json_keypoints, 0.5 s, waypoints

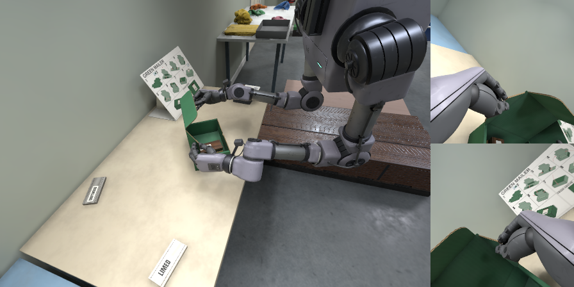R 515 -178 184, 70 68 -20, 70 -72 1, 0, tips 15 40 124, 21 53 126, 5 53 125, -11 51 121, -28 48 109. L 465 99 183, 48 -87 -13, -87 -48 -2, 0, tips 15 -40 124, 21 -53 125, 5 -53 125, -11 -50 121, -28 -49 109. Base. Camera 335 651 714, 8 -72 -68, -100 -4 -7
{"right": {"points": [430.8, -259.6, 208.0, 508.5, -170.8, 183.4, 522.4, -185.2, 183.7], "thumb": [15.2, 40.5, 123.9], "index": [20.9, 53.4, 126.4], "middle": [5.0, 52.8, 124.8], "ring": [-11.1, 50.6, 121.3], "little": [-28.4, 48.5, 109.3]}, "left": {"points": [407.2, 202.6, 198.1, 456.4, 93.8, 182.7, 473.9, 103.5, 183.1], "thumb": [15.0, -40.3, 124.1], "index": [21.0, -53.4, 125.1], "middle": [5.0, -52.8, 125.0], "ring": [-11.0, -49.6, 121.0], "little": [-28.5, -48.9, 109.1]}, "base": [0.0, 0.0, 0.000]}

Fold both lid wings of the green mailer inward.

{"right": {"points": [428.5, -257.0, 205.1, 504.8, -166.8, 181.5, 518.9, -181.0, 181.7], "thumb": [20.6, 77.1, 103.0], "index": [18.9, 27.2, 113.3], "middle": [5.0, 45.1, 121.5], "ring": [-11.0, 45.6, 119.0], "little": [-28.0, 49.2, 109.1]}, "left": {"points": [402.6, 200.5, 194.4, 451.2, 91.0, 181.8, 468.7, 100.6, 182.1], "thumb": [19.6, -76.9, 103.9], "index": [19.0, -33.3, 115.0], "middle": [5.0, -40.6, 118.5], "ring": [-10.4, -45.7, 119.7], "little": [-29.1, -49.5, 109.0]}, "base": [0.0, -0.1, 0.000]}
